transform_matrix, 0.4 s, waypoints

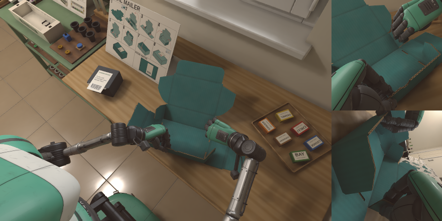R 621 -94 49, 50 35 -79, -38 91 17, 0, tips 14 41 124, 18 52 124, 4 54 125, -14 55 123, -28 52 109. L 451 4 55, 2 -44 -90, -100 -3 -1, 0, tips 16 -33 124, 21 -47 124, 5 -43 122, -12 -44 120, -28 -49 109. Base. Camera 257 -258 870, 33 39 -86, 66 -75 -9
right matrix: -0.777 -0.377 0.504 0.621 -0.212 0.911 0.354 -0.094 -0.592 0.168 -0.788 0.049; gripper: 0.000; thumb: 0.014 0.041 0.124; index: 0.018 0.052 0.124; middle: 0.004 0.054 0.125; ring: -0.014 0.055 0.123; little: -0.028 0.052 0.109
left matrix: 0.024 -1.000 0.019 0.451 -0.898 -0.030 -0.440 0.004 0.440 -0.006 -0.898 0.055; gripper: 0.000; thumb: 0.016 -0.033 0.124; index: 0.021 -0.047 0.124; middle: 0.005 -0.043 0.122; ring: -0.012 -0.044 0.120; little: -0.028 -0.049 0.109
base: 0.000 0.000 0.000

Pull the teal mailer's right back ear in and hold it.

right matrix: -0.765 -0.372 0.525 0.612 -0.197 0.912 0.359 -0.094 -0.613 0.171 -0.771 0.046; thumb: 0.020 0.074 0.107; index: 0.020 0.037 0.117; middle: 0.004 0.045 0.120; ring: -0.012 0.047 0.119
left matrix: 0.021 -1.000 0.013 0.451 -0.898 -0.025 -0.440 0.003 0.440 -0.003 -0.898 0.053; thumb: 0.012 -0.060 0.113; index: 0.018 -0.024 0.112; middle: 0.005 -0.041 0.121; ring: -0.012 -0.043 0.120
